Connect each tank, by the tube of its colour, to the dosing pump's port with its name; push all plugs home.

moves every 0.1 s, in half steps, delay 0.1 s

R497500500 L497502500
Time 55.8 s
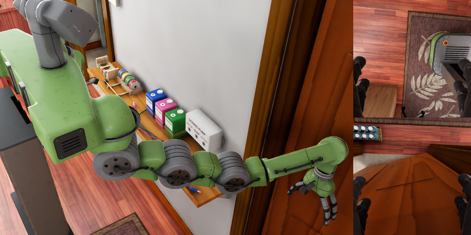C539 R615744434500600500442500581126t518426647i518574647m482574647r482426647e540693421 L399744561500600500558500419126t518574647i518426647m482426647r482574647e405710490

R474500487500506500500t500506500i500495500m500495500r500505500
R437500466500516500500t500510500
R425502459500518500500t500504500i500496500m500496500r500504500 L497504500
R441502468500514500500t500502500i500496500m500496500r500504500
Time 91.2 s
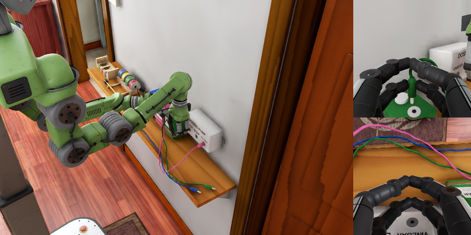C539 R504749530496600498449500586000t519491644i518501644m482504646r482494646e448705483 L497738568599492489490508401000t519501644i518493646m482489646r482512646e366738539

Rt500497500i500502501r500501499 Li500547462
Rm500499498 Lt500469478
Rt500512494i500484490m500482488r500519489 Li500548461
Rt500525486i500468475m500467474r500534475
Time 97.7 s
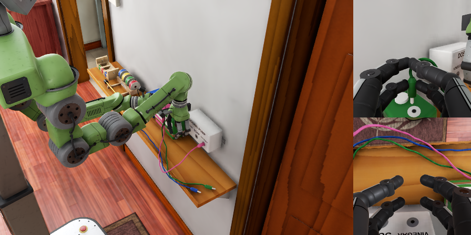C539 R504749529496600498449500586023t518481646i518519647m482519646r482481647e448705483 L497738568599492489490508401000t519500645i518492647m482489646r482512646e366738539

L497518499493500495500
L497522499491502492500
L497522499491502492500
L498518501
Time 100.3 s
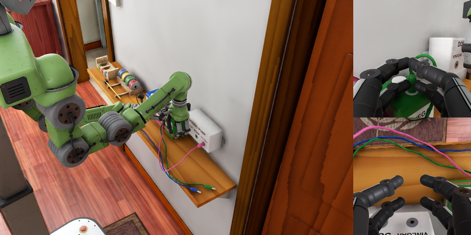C539 R503749529496600498449500586023t518481646i518519647m482519646r482481647e448705483 L495748568599487489489502401000t519500645i518492647m482491645r482509645e367740540

L508506498t500517501i500492499m500492501r500507501
R501502495t500497500i500503500m500503500r500497500 L502504499t500508502i500497500m500499502r500501502
R508494477500508500500t500493500i500507500m500507500r500493500 L474496503t500509502i500491502m500493503r500507503
R510484457500514500500m500506500 L444486507500500500500t500510501i500489501m500487502r500512502
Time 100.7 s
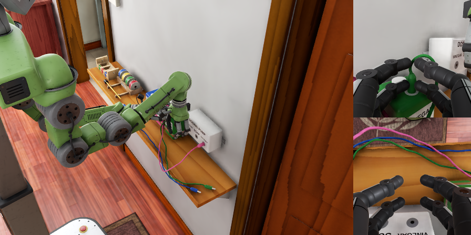C539 R503749529496600498449500586024t518480646i518520647m482520646r482480647e448705483 L495748568598486489489502401007t519512646i518489646m482489645r482512645e367740540

R509478447500516500500 L435478514509506511500t500514500i500486500m500481500r500514500
R507474443500518500500 L438480524516512523500m500482500r500510500
R508478445500518500500 L444486535521516532500m500493500
R513484446500518500500 L449492540524518537500m500501500r500501500
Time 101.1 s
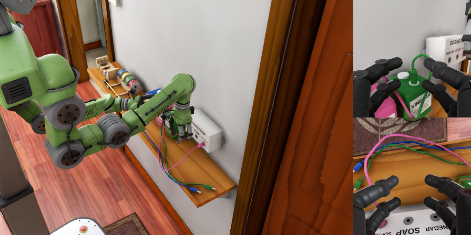C539 R506744518496600499460499592036t518474646i518526647m482526647r482474647e447703477 L483744571599496484485507401032t519525647i518477646m482472647r482525647e358740536

R520492447498518501500 L452494546524518542500
R525498447498518501500 L452498546524516542500
R526502448500520500500 L452502546523516540500m500502500
R526506448499522498500 L453508543523518540500
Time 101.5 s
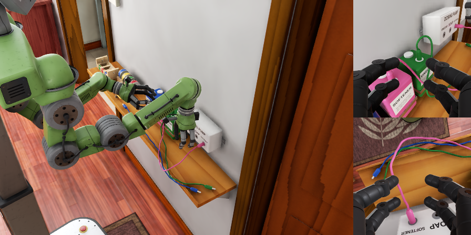C539 R510742507495600500473499596036t518474646i518526647m482526647r482474647e447701473 L472744580593528474469517407036t519526647i518474646m482473647r482526647e361736541

R527512450497522499500e516498488 L458514543526518541500
R530518453498522501500e519498489 L459520542526518541500e537472548
R531524457500522500500e519506489 L462526542523518540500e536476546
R530532460500522500500e517510490 L464532541523518540500e536476544
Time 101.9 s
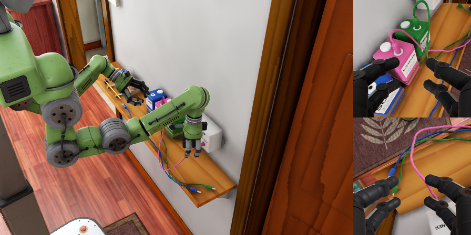C539 R517744496495600500490500599036t518474646i518526647m482526647r482474647e450702470 L462747589576558471451521415037t519526647i518474646m482474647r482526647e367730550

R527538466499522498500e516510491 L466536540524518542500e535474537
R521546472499522498500e512516493 L465540539524518542500e535476533
R517552481500518500500e505508497 L465542539525518539500e536480530
R512556489502516499500 L466542540525518539500
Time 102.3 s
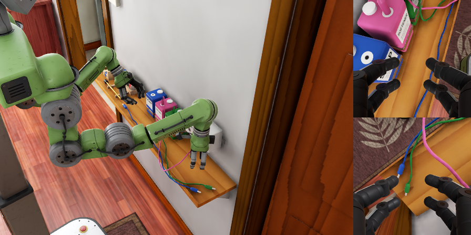C539 R523752488495600500507500600036t518474646i518526647m482526647r482474647e453706467 L453756599551582475435518426037t519526647i518474646m482474647r482526647e373726558

R508558493501516497500 L466544540525518539500
R509560495499516498500 L465546539523516540500
R509558495500516500500 L465546539525516539500
R507554496500516500500 L468542537524516537500
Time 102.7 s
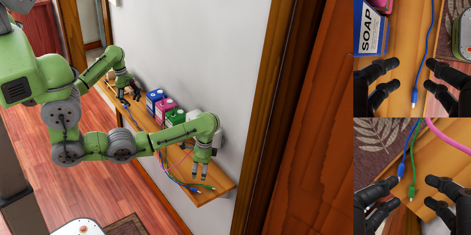C539 R526764487495600501519500598036t518474646i518526647m482526647r482474647e454711467 L445766608521597486422508438037t519526647i518474646m482474647r482526647e380723562

R502534496 L480526521516510523500
R499512498501502497500
hold
hold
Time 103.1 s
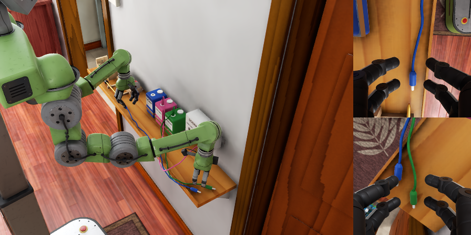C539 R527772486495600502526500596036t518474646i518526647m482526647r482474647e455715466 L440772614503600496416500445037t519526647i518474646m482474647r482526647e384723563

hold
hold
R504514500500506500500t500504500i500494500m500495500r500505500
R509524500500510500500
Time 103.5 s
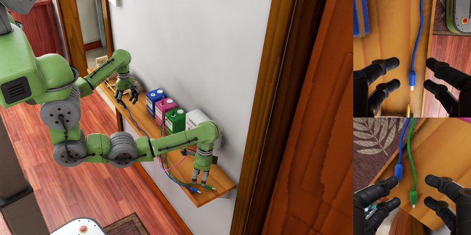C539 R527772486495600502526499596036t518474646i518526647m482526647r482474647e455715466 L440772614503600496416500445037t519526647i518474646m482474647r482526647e384723563

R510526501500512500500t500504500m500495500r500505500
R510526501500512500500t500504500i500495500m500495500r500505500
R507526500500510500500t500504500r500504500
R504526500500506500500t500501500i500498499m500499499r500502499
